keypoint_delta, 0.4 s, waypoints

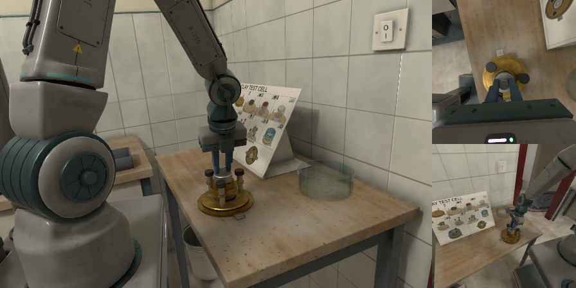R -8 270 662, -8 96 28, 96 0 26, 21. Base. Camera 372, -3 30 96, 100 9 0

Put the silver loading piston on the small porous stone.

R501512500509499503490500497 B500500500
